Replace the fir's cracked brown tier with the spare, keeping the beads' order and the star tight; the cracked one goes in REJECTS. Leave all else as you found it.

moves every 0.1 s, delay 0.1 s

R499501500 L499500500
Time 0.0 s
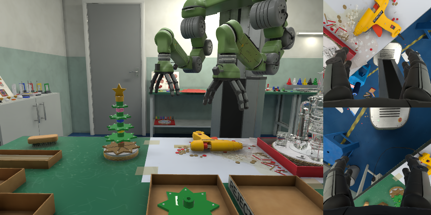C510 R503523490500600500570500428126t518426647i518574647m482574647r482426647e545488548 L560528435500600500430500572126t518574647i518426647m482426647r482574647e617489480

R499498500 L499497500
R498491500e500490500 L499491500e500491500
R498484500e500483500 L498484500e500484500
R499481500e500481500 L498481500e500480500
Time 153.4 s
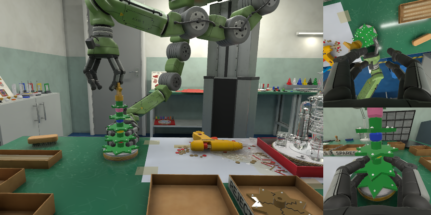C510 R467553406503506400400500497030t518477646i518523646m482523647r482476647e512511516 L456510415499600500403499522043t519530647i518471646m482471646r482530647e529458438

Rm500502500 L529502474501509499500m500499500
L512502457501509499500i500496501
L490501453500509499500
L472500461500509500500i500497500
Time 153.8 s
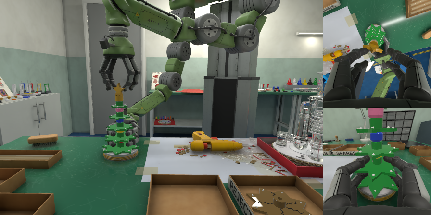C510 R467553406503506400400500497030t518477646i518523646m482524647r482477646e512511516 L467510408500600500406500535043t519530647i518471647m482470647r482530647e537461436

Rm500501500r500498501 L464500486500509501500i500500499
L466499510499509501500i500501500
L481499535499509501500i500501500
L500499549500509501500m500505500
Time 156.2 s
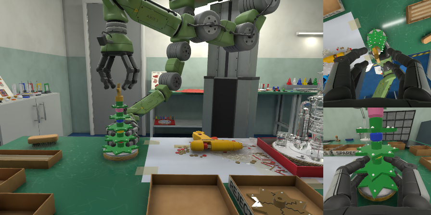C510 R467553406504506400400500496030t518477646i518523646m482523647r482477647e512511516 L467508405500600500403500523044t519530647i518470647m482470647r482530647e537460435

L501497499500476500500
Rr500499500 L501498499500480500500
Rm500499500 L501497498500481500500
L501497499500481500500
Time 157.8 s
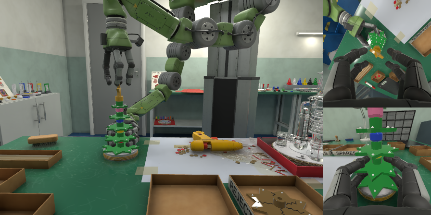C510 R467553406503506400400500496030t518477646i518523646m482523647r482477646e512511516 L467505404501600499567499425044t519530647i518470647m482470647r482530647e534465434

Rm500499500 L501506500500456500500t500494500i500506500m500506500r500494500e500505499
Rm500499500 L501512499500461500500t500489500i500512500m500511500r500488500e502508499
Re500501500 L500514499500469500500t500498499i500505499m500504499r500495499e500511499
Rr500500499 L500511499500478500500t500494498i500511497m500510497r500490497
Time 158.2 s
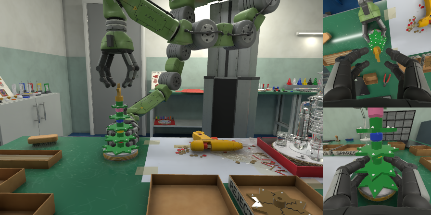C510 R467553406504506400400500496030t518477646i518523646m482523647r482477647e512511516 L467508404501600500598499481034t519525647i518475647m482475647r482525647e534467434

L500505500500487501500t500496500i500504500m500504500r500496500
Lt500497501
Lt500498501
Lt500498500i500505499m500504499r500496499
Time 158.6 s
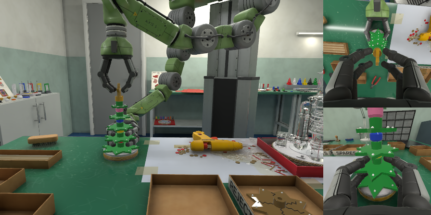C510 R467553406504506400400500496030t518477646i518523646m482523647r482477646e512511516 L467511404501600500600499503022t519520646i518482646m482482646r482518646e534471433

Lt500492497i500512496m500511496r500489496
Lt500496500i500505500m500504500r500495500
Lt500497501i500502501m500502501
Lt500499502i500496502m500500502r500504502
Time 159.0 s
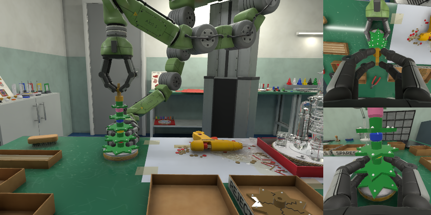C510 R467553406503506400400500497030t518477646i518523646m482523647r482477646e512511516 L467511404500600500600500502009t519514645i518489645m482488644r482512645e534471433

Lt500496501m500503501
Lt500495500m500504500
Rr500500501 Lt500494500m500505500
Lt500498499i500502499m500501499r500499499
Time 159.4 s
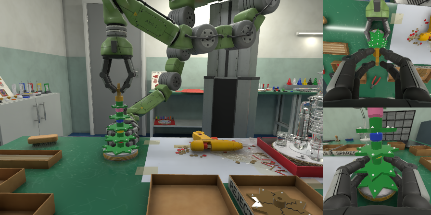C510 R467553406503506400400500497030t518477646i518523646m482523647r482477646e512511516 L467511404500600500600500502010t519511647i518486647m482489647r482515647e534471433

Lt500495497i500508497m500507497r500492497
Lt500492495i500514494m500512494r500486495
Lt500489495i500516494m500515493r500484494
Rm500499499 L501499500500506500500i500514494r500487494
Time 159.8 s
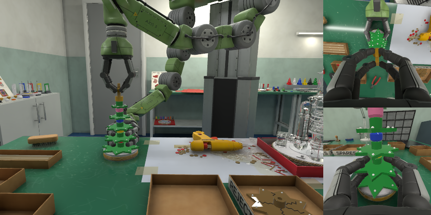C510 R467553406504506400400500496030t518477646i518523646m482523647r482477647e512511516 L467511404501600500600499502004t519509646i518489645m482492646r482512645e534471433

L501499500500517500500
L500499500500530500500
L501499499500540500500i500514494
Rr500500499 L501499500500546500500
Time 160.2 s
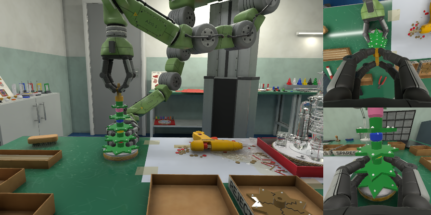C510 R467553406504506400400500496030t518477646i518523646m482523646r482477647e512511516 L467511404501600500598499480003t519508646i518489646m482492645r482511645e535470434

Rm500499500 L501499499500548500500
L501499499500549500500
L501499499500549500500
L501499499500549500500
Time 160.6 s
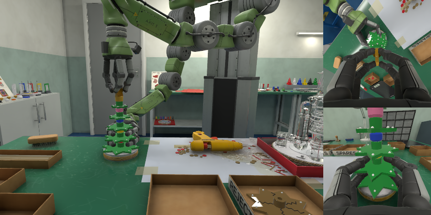C510 R467553406504506400400500496030t518477646i518523646m482523646r482477646e512511516 L467511404500600500565499424003t519508646i518489646m482492645r482511645e535467434

L501499499500548500500
L501499499500548500500
L501499499500548500500
Rm500500501 L501499499500549500500e502490501
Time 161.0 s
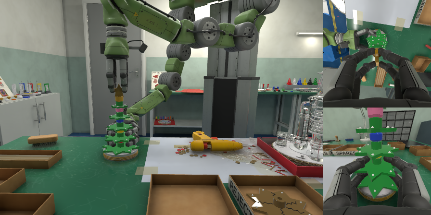C510 R467553406504506400400500496030t518477646i518523646m482523646r482477646e512511516 L467511404500600500501500400003t519508646i518489646m482492645r482511645e536464434

Rr500500501e500500500 L501499499500549501500
L501499499500548501500
L501499499500548500500e502489500
Re500500500 L501499499500549500500
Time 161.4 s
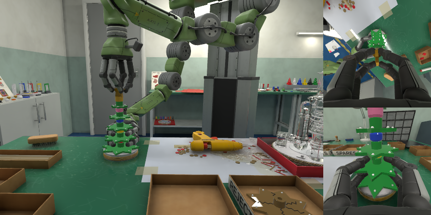C510 R467553406504506400400500496030t518477646i518523646m482523647r482477647e512511516 L467511404500600500437500422003t519508646i518489646m482492645r482511645e537461435

L501500499500549500500
L501499499500547501500e500497500
L500499499500544500500e500499499
L500499499500538500500
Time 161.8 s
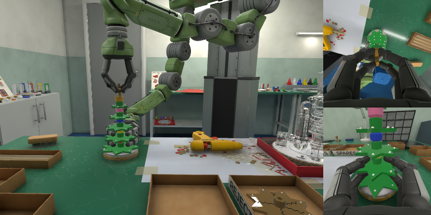C510 R467553406504506400400500496030t518477646i518523646m482523647r482477647e512511516 L467511405500600500402500479003t519508646i518489646m482492645r482511645e537458435

Rm500499499r500500499 L500499499500531500500e500500499
L500499499500526501500
L501499499500524501500e500502499
Re499498499 L501499499500519500500
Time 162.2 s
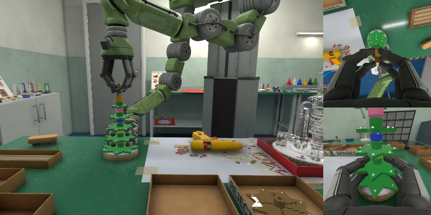C510 R467553406504506400400500496030t518477646i518523646m482523647r482477646e512511516 L467511405500600500404500526003t519508646i518489646m482492645r482511645e537458435

Le498502499
L500499499
Lt500492496i500515493m500513494r500486494
hold
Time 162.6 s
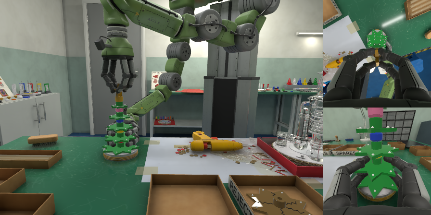C510 R467553405504506400400500496030t518477646i518523646m482523646r482477646e512512516 L467511404500600500409500542003t519508646i518489646m482492645r482511645e537459435

Rm500499500 L500499499500503500500
L500499499500507500500
Rr500500501 L500499499500512500500
L500499499500517500500
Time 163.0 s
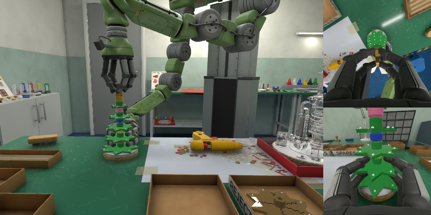C510 R467553405504506400400500496030t518477646i518523646m482523646r482477646e512512516 L467511404500600500412500547003t519508646i518489645m482492645r482511645e537459435

Re500499500 L500499499500520500500e499502499
Rm500499500 L500499499500520501500
L500499499500520501500
L500499499500521500500
